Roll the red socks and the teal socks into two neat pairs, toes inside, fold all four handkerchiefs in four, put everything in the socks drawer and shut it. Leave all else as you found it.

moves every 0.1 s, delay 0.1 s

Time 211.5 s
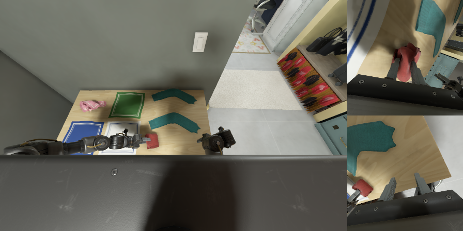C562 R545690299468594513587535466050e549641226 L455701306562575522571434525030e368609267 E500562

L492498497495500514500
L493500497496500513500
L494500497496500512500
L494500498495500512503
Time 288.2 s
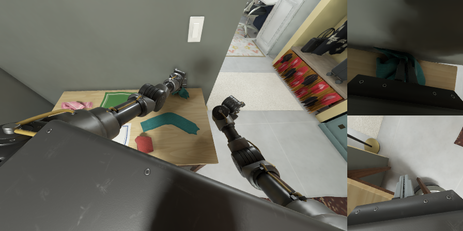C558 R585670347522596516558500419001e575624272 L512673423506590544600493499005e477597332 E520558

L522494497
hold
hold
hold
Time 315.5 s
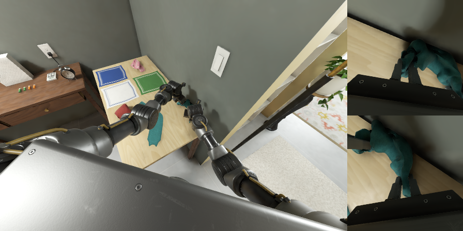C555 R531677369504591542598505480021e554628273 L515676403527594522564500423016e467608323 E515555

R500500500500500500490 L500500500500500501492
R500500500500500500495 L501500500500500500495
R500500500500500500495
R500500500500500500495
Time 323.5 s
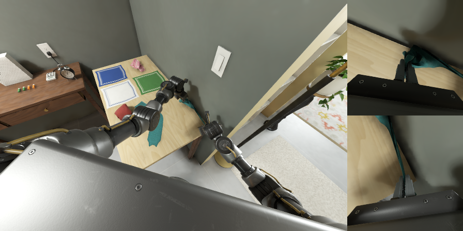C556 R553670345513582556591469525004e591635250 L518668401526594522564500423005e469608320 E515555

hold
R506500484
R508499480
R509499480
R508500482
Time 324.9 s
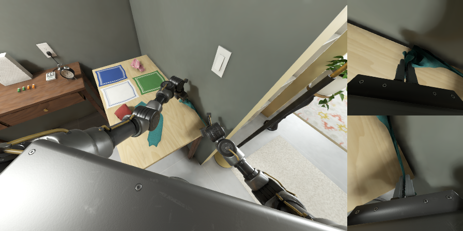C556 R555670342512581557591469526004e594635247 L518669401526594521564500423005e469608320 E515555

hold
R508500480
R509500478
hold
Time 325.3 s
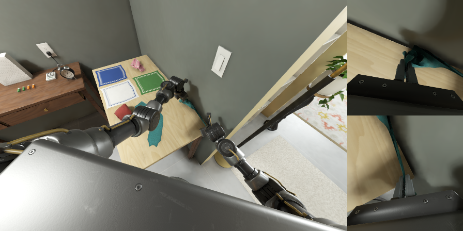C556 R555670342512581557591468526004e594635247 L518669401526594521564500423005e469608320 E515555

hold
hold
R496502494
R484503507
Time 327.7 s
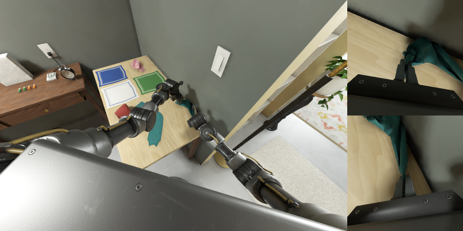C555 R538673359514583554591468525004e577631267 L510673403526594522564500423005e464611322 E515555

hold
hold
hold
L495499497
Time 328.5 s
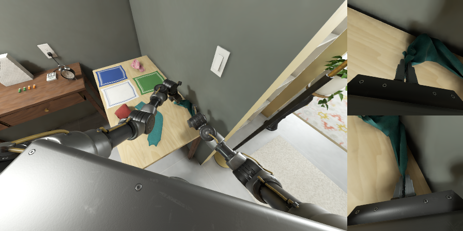C555 R539673359514583554591468525004e577631267 L508673402526594522564500423005e463614320 E515555

hold
hold
L494500498
L489500495
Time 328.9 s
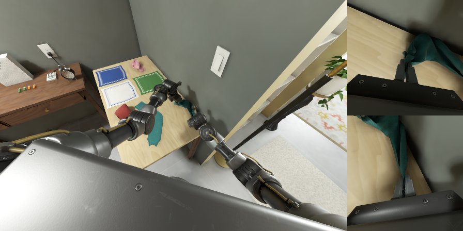C555 R538673359514583554591468525004e577631267 L507673401526594522564500423005e462614319 E515555

L491500496
hold
hold
hold
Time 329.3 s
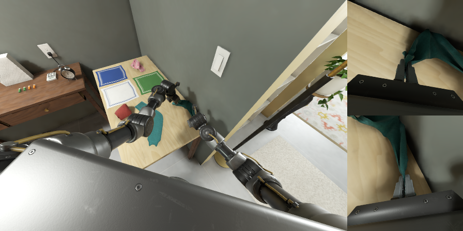C555 R539673359514583554591468525004e577631267 L504673400526594522564500423005e461616318 E515555

L494500497
L489499494
L491500495
L496500498
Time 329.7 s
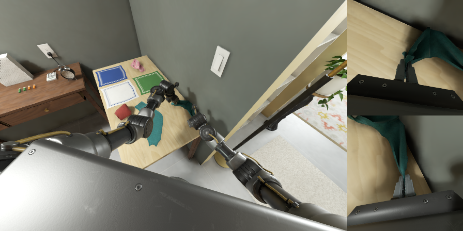C555 R539673359514583554591468525004e577631267 L502673399526594522564500423005e460619315 E515555

hold
hold
hold
L493499497
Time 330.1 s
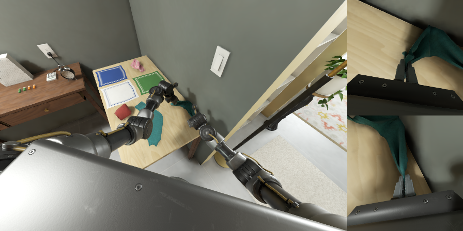C555 R538673359514583554591468525004e577631267 L501673399526594522564500423005e460619315 E515555

L489500495
L490500495
hold
L496500499
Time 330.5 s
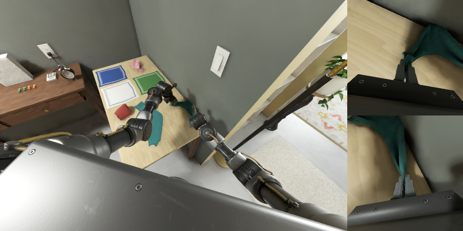C555 R538673359514583554591468525004e577631267 L499673397527594522564500423005e459621313 E515555

hold
R499499500
hold
Le491497507
Le485494512
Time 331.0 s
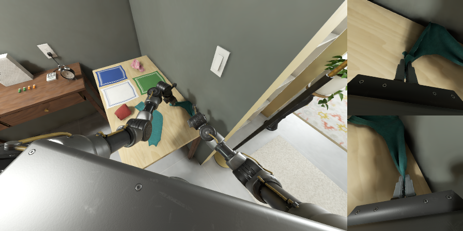C555 R538673359514583554591468525004e576631267 L499673397527594522564500423005e457620314 E515555

Le484491514
L496500499e485490514
Le485488515
L496500499e485487516
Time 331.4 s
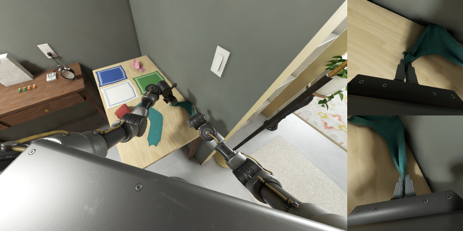C555 R538673359514583554591468525004e577631267 L499673397527594523564500423005e451616320 E515555

Le486486516
Le486486515
Le487484515
Le488483515
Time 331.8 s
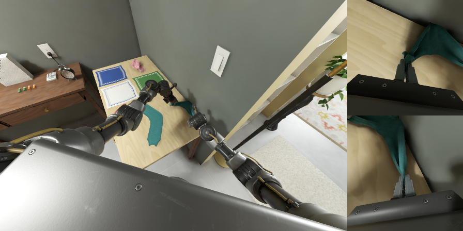C555 R538673359514583554591468525004e577631267 L499673397527594523564500423005e446611326 E515555

Le490483514
R500500498503499502500 L500498498498497499500e495487510
R502499495509497507500 L508495496497491497500
R504498492513496510500 L515492495496487496500
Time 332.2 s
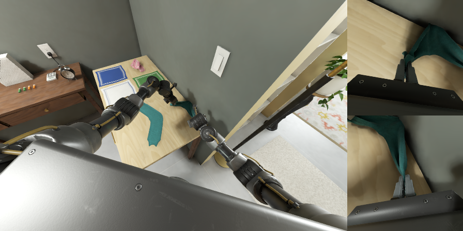C555 R539673358510581558592471525004e580633263 L502672397528593522568497427005e445606329 E515555

R504496491515496511500 L520490495496486495500
R504496492515496512500 L522489495496486494500
R504497492515495512500 L522490496496486494500
R504497492515495511500 L521490496496486494500
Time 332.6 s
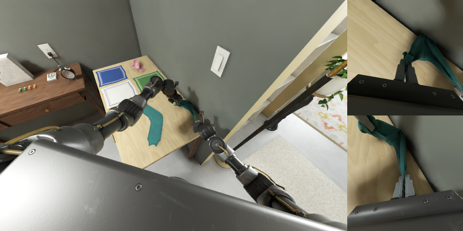C555 R541672355493567574595481525004e588636250 L510668395531592523581487442005e450608328 E515555

R504496491514495511500 L521490496496487494500
R503497492513496510500 L521492494495486493500
R501498495510497508500 L517495492494484494500
R500500497508498506500 L514498489494483494500
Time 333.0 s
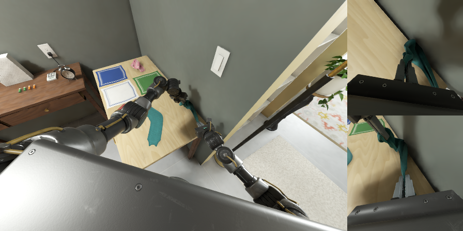C555 R542671352481551584595489528004e593638241 L518665393534591523589476462005e455610325 E515555

R500499498507498505500 L512498489494483494500
R500500497506498504500 L513498489493483494500
R501500497506498504500 L514498488493483494500
R501500497507498505500 L515498488493484494500
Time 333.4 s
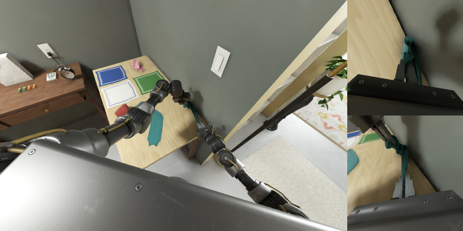C555 R542670352476541588595493530004e595638238 L524664388536590523593466487005e460614320 E515555

R501500497507498505500 L513498488493483494500
R500500497507498504500 L513497489493483494500
R500500497507498504500 L513498488493483494500e508507489
R500500497506498505500 L514497489494484494500e507506491
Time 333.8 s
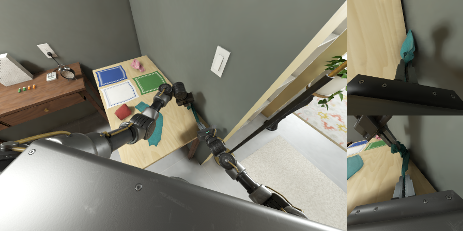C555 R542670352471531591595496531004e595638236 L529664384538590522590458514005e464617315 E515555

R501500497506498505500 L514498488494484494500e508508488
R500500496507498505500 L514498488493483494500
R501500496507498505500 L513497488493483494500
R500499496505498503500 L510497490495487496500
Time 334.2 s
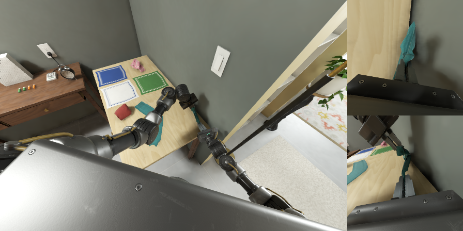C555 R542670351467520592594500533004e594639234 L535663379540589523580454539005e468621309 E515555

R500499496503499502500 L505498494497493498500
hold
hold
hold
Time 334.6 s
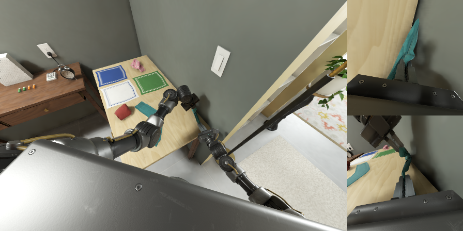C555 R543670351466518593594500534004e594639234 L536663378540588524576453545005e469621307 E515555

hold
R498500497 L499498498 B500500499
R497500498500499500500 L498498499 B500500496
R496499498 L497498499 B500500492
R496499498 L496498499500500500500 B500500489
R494499498501498500500 L493498499500499500500 B500500487
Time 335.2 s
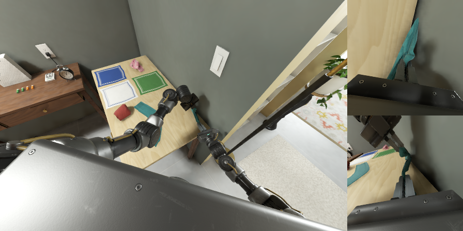C555 R541670352466518592594500535004e594639234 L535663378540588524576453545005e469622307 E515555

R491499499501497500500 L490498499500498500500 B500500485
R489499500500497500500 L487498500500498500500 B500500482
R487499500500497500500 L485498500500498500500 B500500480
R485499500500496500500 L483498500500498499500 B500500479
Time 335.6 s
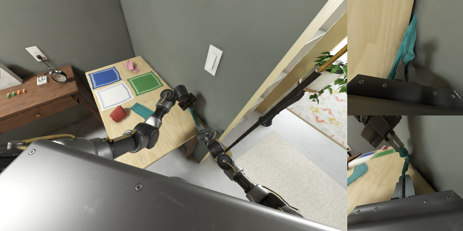C556 R537670353463518591593500538004e592639236 L530663380539589525574453548005e467623306 E515555

R482499500501496500500e497499510 L480498500500497499500 B500500479
R481499500501495500500e496499511 L478497500500497500500 B500500477
R481499500500495500500e494499510 L478498499500497500500 B500500477
R481499500500495500500e493499509 L478498499500497500500 B500500477
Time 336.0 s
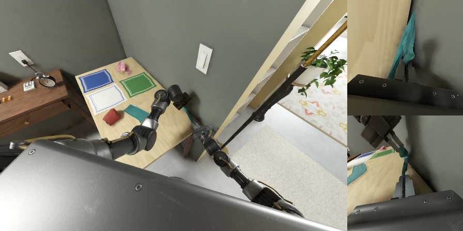C556 R530670355458518589590500543004e590638241 L521663381538588528571453552005e464626304 E515555

R480499500500495500500e492499510 L477497499500497500500 B500500478
R480499499501495500500e492500509 L477497498500497499500 B500500479
R479499498501495500500e492500509 L477498498500496499500 B500500480
R481499498500496500500e493499508 L479497498500497500500 B500500482
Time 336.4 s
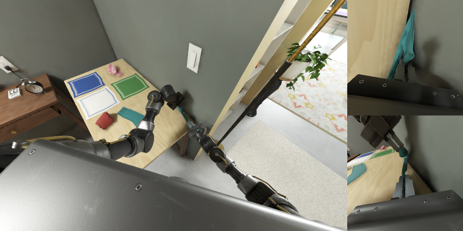C556 R521671357452518586587500549004e586638246 L510663382536588530568453557005e461629301 E515555

R482498498500496500500 L480497497500497500500 B500500484
R484499497500496500500 L481498497500497500500 B500500486
R486499497501496500500 L484498497500498500500 B500500489
R488499497501497500500 L486497497500498500500 B500500492
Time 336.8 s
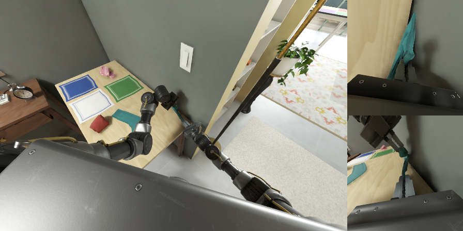C556 R513671358448518583585500553004e583638250 L502663383534588532565453560005e460630299 E515555

R490499497500497500500 L488498497 B500500495
R492499497 L491498497500499500500
R494499497500498500500 L494498497
R495500497 L495499497
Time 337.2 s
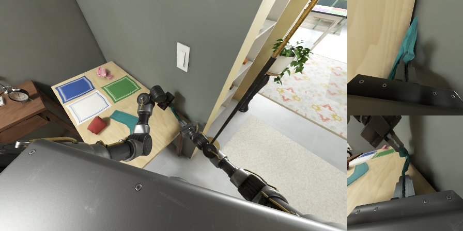C555 R508670359444518581583500556004e580637252 L495663383533588533563453562005e460631298 E515555

R497500497 L497499498500500499500
Le500499503
R501499497 L501498498500500500500
hold
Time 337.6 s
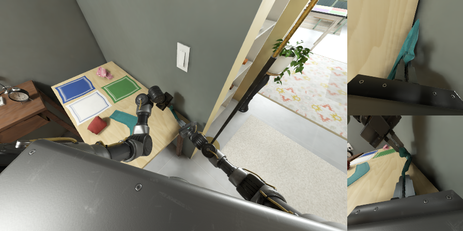C555 R507670359444518581582500557004e580637253 L494663383533588534562453563005e459631299 E515555

hold
R500499499 L508495493
L515493489500501500500
R501499498 L513494491
